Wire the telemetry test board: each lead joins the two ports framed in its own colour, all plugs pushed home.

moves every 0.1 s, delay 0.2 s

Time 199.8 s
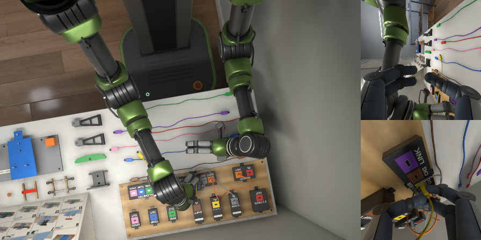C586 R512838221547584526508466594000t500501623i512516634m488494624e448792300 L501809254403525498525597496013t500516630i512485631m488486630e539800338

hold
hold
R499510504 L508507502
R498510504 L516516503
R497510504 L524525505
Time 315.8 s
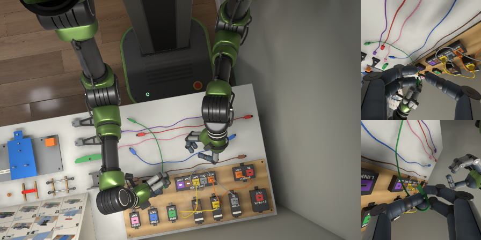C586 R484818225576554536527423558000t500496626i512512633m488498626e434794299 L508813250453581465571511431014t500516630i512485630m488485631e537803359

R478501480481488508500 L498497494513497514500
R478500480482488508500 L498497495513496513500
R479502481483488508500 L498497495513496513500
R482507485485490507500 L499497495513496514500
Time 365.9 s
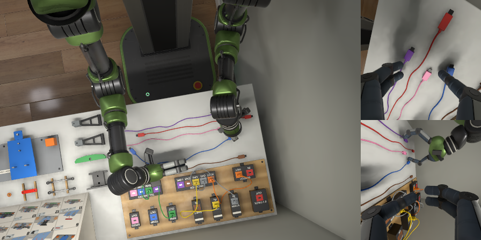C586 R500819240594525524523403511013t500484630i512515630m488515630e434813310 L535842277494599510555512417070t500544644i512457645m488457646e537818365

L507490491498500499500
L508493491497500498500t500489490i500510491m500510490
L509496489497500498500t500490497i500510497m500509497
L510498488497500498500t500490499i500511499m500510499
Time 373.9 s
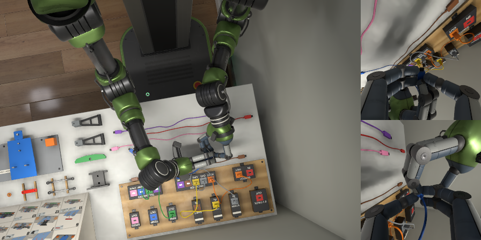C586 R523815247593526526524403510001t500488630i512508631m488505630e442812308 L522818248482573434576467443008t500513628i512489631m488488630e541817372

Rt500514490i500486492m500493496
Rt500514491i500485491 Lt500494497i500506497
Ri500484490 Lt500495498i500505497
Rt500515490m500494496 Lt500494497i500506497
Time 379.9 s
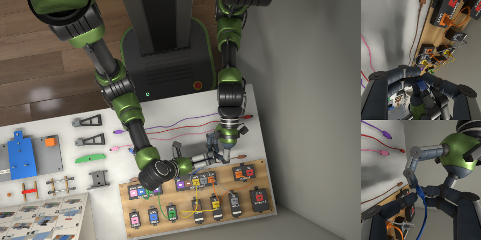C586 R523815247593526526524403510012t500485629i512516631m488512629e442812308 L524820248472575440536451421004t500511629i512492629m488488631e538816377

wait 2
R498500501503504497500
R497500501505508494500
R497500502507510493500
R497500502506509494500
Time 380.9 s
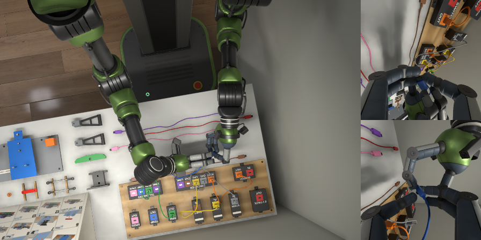C586 R523815247597517518518402500013t500485629i512515630m488515630e439814313 L524819248472575440536450421004t500511629i512492629m488488631e538816377

Ri500495500m500495500
Rt500504500
Rt500504500i500495500m500495500
Rt500504500i500495500m500495500
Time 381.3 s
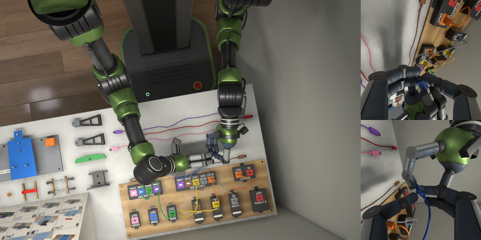C586 R523815247597516517517401499008t500487629i512512631m488512630e439814313 L524820248472575440536451421004t500511629i512492629m488488631e538816377

Rt500504500i500499500m500495500
Rt500500499i500499499m500501500
Rt500509493i500491495m500494496
Rt500517485i500483489m500488491
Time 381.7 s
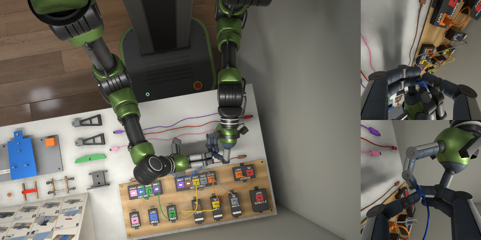C586 R522815247597516517517401499001t500490629i512509631m488507630e439814313 L524820248472575440536451421004t500511629i512492629m488488631e538816377

Rt500517486m500487491
R499499501t500516488i500482488m500491495
Rt500514491
Ri500481487
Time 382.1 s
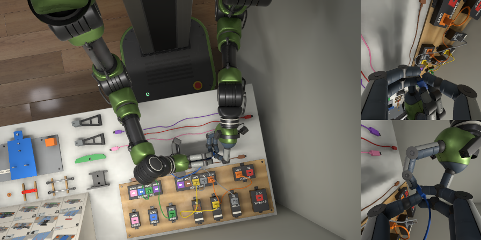C586 R523815247597517517517401499000t500494626i512510632m488500626e439814313 L524819248472575440536451421004t500511629i512492629m488488630e538816377

Ri500480486m500494496
hold
hold
hold
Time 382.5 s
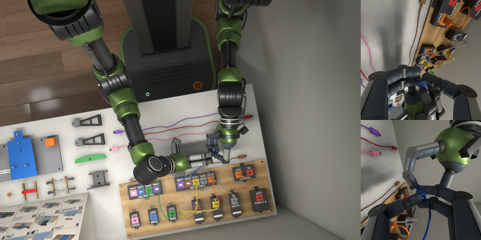C586 R522815247597517517517401499000t500494626i512510632m488500626e439814313 L524819248472575440536451421004t500511629i512492629m488488630e538816377

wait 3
Rt500513492i500479485m500493496 Lt500497498
Lt500499499m500502499
Lt500501500m500499500
Lt500502500i500498500m500498500
Lt500503500i500496500m500497500
Rt500514492i500479484 Lt500504500i500495500m500496500
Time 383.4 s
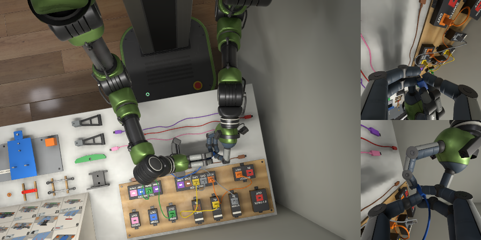C586 R522815247597517517517401499000t500494627i512510632m488499626e439814313 L524819248472575440536451421006t500512629i512492629m488487630e538816377

Lt500506500i500493501m500494500
Li500494501m500496500
Ri500478483m500493495 Li500495501m500498500
Li500497501
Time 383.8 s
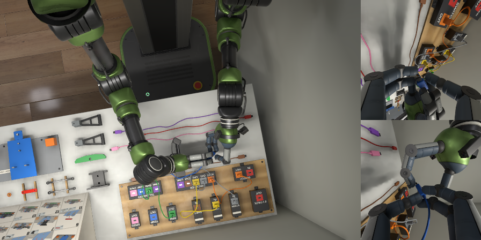C586 R522815247597516517517401499000t500494627i512510632m488499627e439814313 L524820248472575440536451421016t500517629i512486629m488483630e538816377

hold
L501498504501499500500
L503496507501497501500
R497500499499499501500 L508493514503492504500
R493500497497498502500 L512489522506487507500t500499500i500501500m500502500
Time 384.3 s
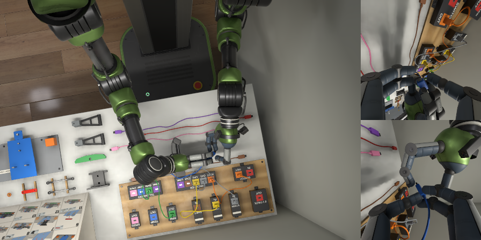C586 R522815247597516517517401499000t500494627i512510632m488499627e439814313 L524819248472575440536451421020t500519629i512482630m488481630e538816377

R483500492493495503500t500514492i500477482 L510487522509485510500t500497499i500502499m500502499
R472500486488491505500 L504488516511486512500t500500501i500500501m500501500
R464501481485488507500 L496491505514489514500t500497498i500503499m500503499
R459502478483487508500 L489494497515492515500t500489494i500508497m500509497
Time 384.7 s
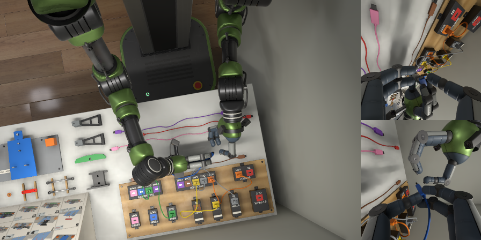C586 R520816246596519518519402502000t500494628i512510632m488499627e439814312 L527816254474577441549458423019t500518629i512483630m488483630e538815380

R458502478482487509500 L485495493516494516500t500499500i500501500m500500501
R458501478482487509500 L483496492516495517500t500495498i500504499m500504499
R458500479482486509500 L483496492517495517500t500505504i500497502m500497502
R459501479482486509500 L483496492517494517500
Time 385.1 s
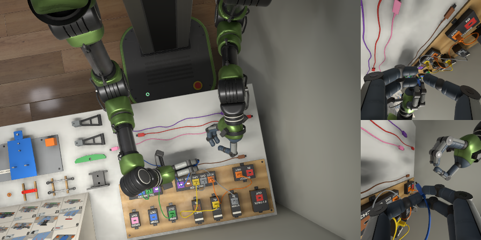C586 R507817239591531527525406524000t500494628i512510632m488499627e438812306 L525814255466580451563480425007t500512626i512488628m488488629e537817370

R458501479482486509500t500513492i500477481 L484496491517494517500
R458502479482487509500 L484496491516494517500i500499501
R459501479482487508500 L484497492516495517500
R459501479482487508500 L484497492516495517500
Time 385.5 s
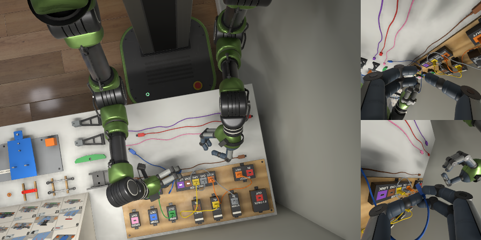C586 R493818231582546533528416547000t500494628i512510632m488499627e436809299 L519813252452580464569508428014t500516629i512485630m488485630e537818355

R459501479482486509500 L484497492516495517500
R459501479481486509500 L484496492516494517500
R458502479482486509500 L484497492517494517500
R459501479482487509500 L484497492517494517500
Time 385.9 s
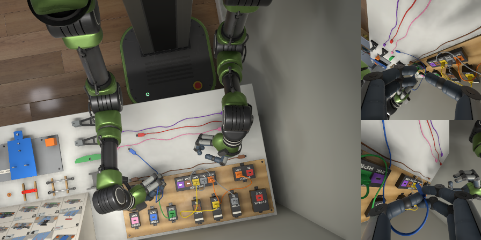C586 R479818223572560534526431568000t500494628i512510632m488499627e434807295 L513812249438575475569535436014t500516629i512485631m488485631e536817343

R463505482484488508500i500477480 L484497492516494517500
R471511486487491506500 L484497492516494517500
R481519491491494504500 L484497492516494517500
R491526496 L484498492516495517500
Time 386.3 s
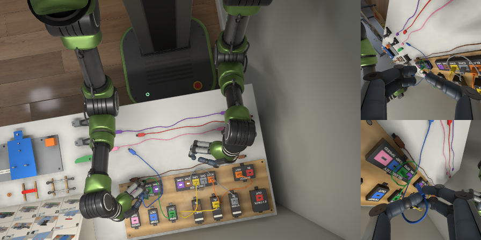C586 R465820216560574531520449584000t500494628i512510632m488499627e431806292 L507811246426565483563560451014t500516629i512485631m488485631e537815334

R497529500 L484498492516495517500
R500528501 L484498493516495517500
R500520501 L484498493516494517500
R501512501 L484498493516494517500
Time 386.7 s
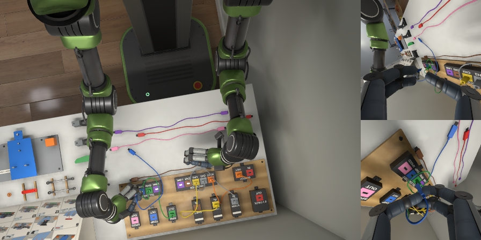C586 R460828213556578528517456588000t500494628i512510632m488499627e429807294 L501810243415551489552579467014t500516629i512485631m488485631e538813329

Rt500513493i500476479 L485498494514495515500
L488498495512496512500
L492498497508497508500
hold
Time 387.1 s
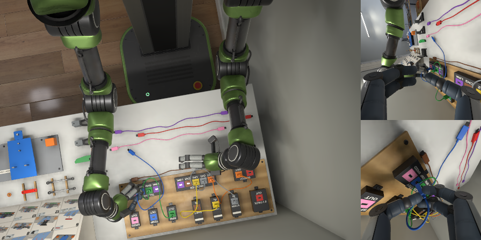C586 R460833213556578528517456588000t500494628i512510632m488499627e429808296 L496810240407535491536592486014t500516629i512485631m488485631e538812325

L499499501
hold
hold
hold
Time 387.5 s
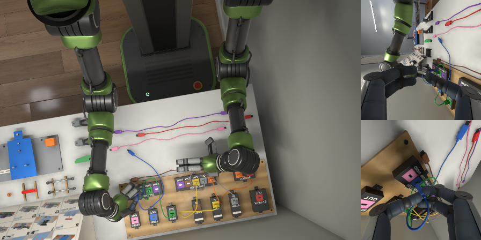C586 R460833213556578528517456588000t500494628i512510632m488499627e429808296 L494809239405529491530595494014t500516629i512485631m488485631e538811324

hold
hold
hold
hold
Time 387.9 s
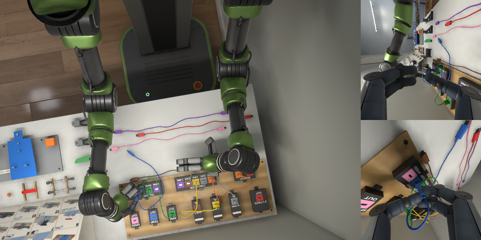C586 R460833213556578528517456588000t500494628i512510632m488499627e429808296 L494809239405529491530595494014t500516629i512485631m488485631e538812324

Rt500512494i500476478
hold
hold
hold
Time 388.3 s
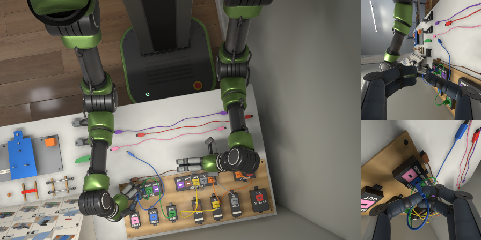C586 R460833213556578528517456588000t500494628i512510632m488499627e429808296 L494809239405529491530595494014t500516629i512485631m488485631e538812324

hold
hold
hold
hold
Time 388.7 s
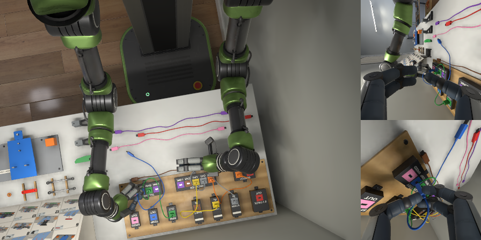C586 R460833213556578528517456588000t500494629i512510632m488499627e429808296 L494809239405529491530595494014t500516629i512485631m488485631e538812324

hold
hold
hold
hold
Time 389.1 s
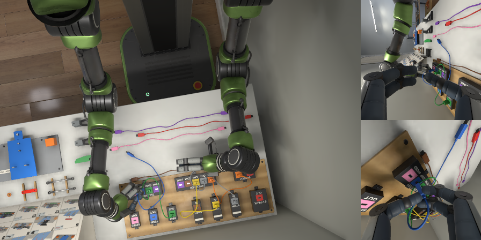C586 R460833213556578528517456588000t500494629i512510632m488499627e429808296 L494809239405529491530595494014t500516629i512485631m488485631e538812324

hold
hold
Ri500476477
hold
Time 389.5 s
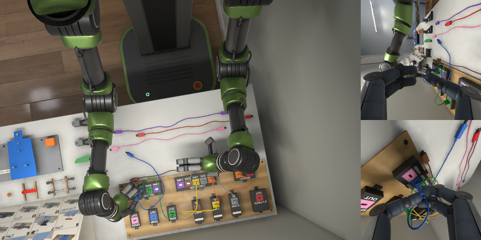C586 R460833213556578528517456588000t500494629i512510632m488499627e429808296 L494809239405529491530595494014t500516629i512485631m488485631e538812324

hold
hold
hold
hold
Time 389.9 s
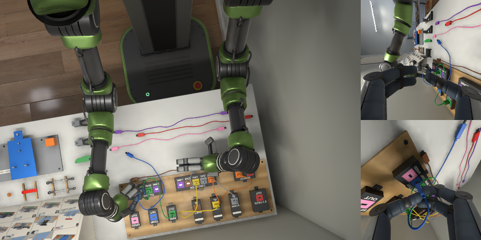C586 R460833213556578528517456588000t500494629i512510632m488499627e429808296 L494809239405529491530595494014t500516629i512485631m488485631e538812324

Rt500511495i500476476m500493494
hold
hold
hold
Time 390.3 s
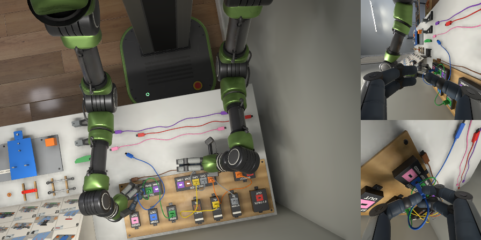C586 R460833213556578528517456588000t500494629i512510632m488499627e429808296 L494809239405529491530595494014t500516629i512485631m488485631e538812324

hold
hold
hold
hold
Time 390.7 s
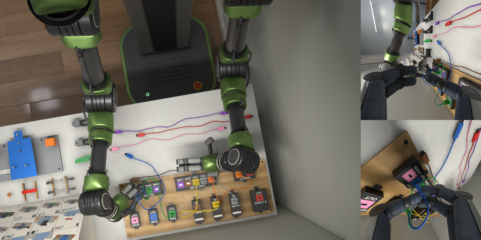C586 R460833213556578528517456588000t500494629i512510632m488499628e429808296 L494809239405529491530595494014t500516629i512485631m488485631e538812324

hold
hold
hold
hold
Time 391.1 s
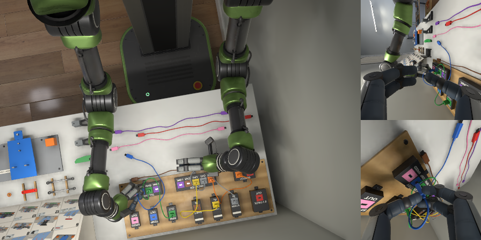C586 R460833213556578528517456588000t500494629i512510632m488499628e429808296 L494809239405529491530595494014t500516629i512485631m488485631e538812324

hold
hold
hold
R500499502497497499500
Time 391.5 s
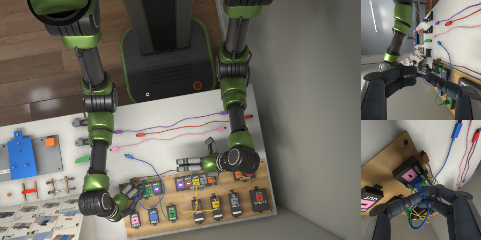C586 R460833213556578528517456588000t500494629i512510632m488499628e429808296 L494809239405529491530595494014t500516629i512485631m488485631e538812324

R500500503494495499500
R500502503494495499500
R501504502496497499500
R503503502
R506502502
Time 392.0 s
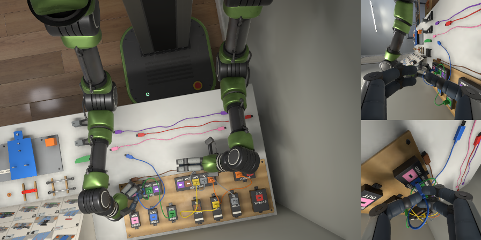C586 R460834213556579526513460591000t500494629i512510632m488499628e429808297 L494809239405529491530595494014t500516629i512485631m488485631e538812324

R509500503
R510499503
hold
R505498502t500518485i500480488m500492494
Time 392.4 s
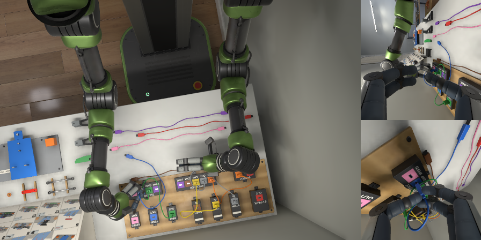C586 R462835214556579526511461592000t500494629i512510632m488499628e430809298 L494809239405529491530595494014t500516629i512485631m488485631e538812324

R501497501
R499497501
R498497500
hold
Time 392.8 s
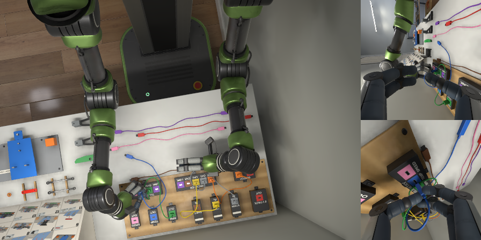C586 R464834214556579526511461592000t500495628i512511632m488499627e430809299 L494809239405529491530595494014t500516629i512485631m488485631e538812324

hold
hold
R497500500500499499500
R495501499501498499500
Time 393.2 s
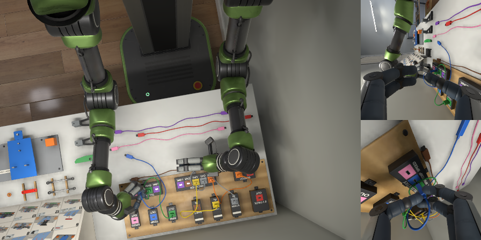C586 R463834214556579526511461592000t500495628i512511633m488498627e430809298 L494809239405529491530595494014t500516629i512485631m488485631e538812324

R495501499501497499500
R497501500
R500503501
R503504501
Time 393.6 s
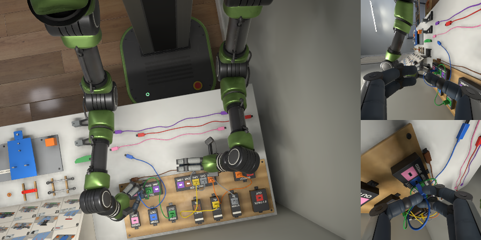C586 R462834214556578528509460591000t500495628i512511633m488498627e429808297 L494809239405529491530595494014t500516629i512485631m488485631e538812324

R504504501
Rt500517486i500478486m500492494
Rt500519483i500476484m500490492
Rt500521480i500474482m500488490
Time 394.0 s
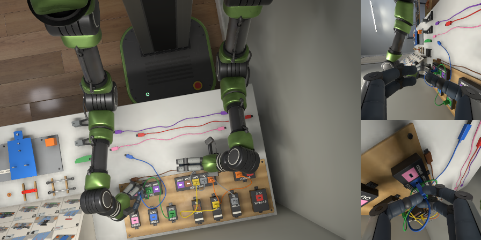C586 R462835214556578529508460591000t500495627i512511633m488498627e429808297 L494809239405529491530595494014t500516629i512485631m488485631e538812324

Rt500522479i500473481m500487490
Rm500488491
hold
hold
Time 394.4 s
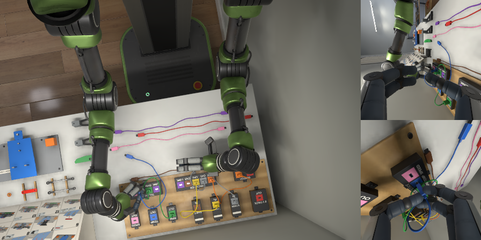C586 R462835214556578529508460591000t500496627i512511633m488497626e430808297 L494809239405529491530595494014t500516629i512485631m488485631e538812324

R500503501500499500500
R500505502500498500500
R501509502500496500500
R501512502500495499500
R502515502500495500500
R501515502t500520483
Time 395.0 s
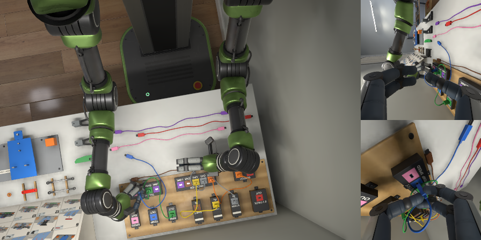C586 R462836214555578530507460592000t500496626i512512633m488497626e430808297 L494809239405529491530595494014t500516629i512485631m488485631e538811324

R501514503t500518486
hold
hold
Rt500515490m500492495
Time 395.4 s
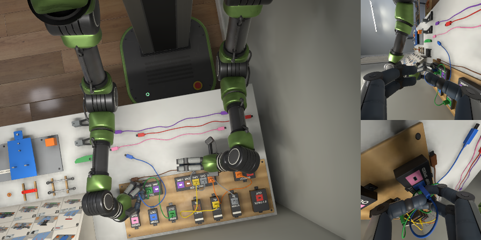C586 R463838213554578532503461592000t500501621i512515634m488494624e430808296 L494809239405529491530595494014t500516629i512485631m488485631e538811324

hold
hold
hold
R499508504
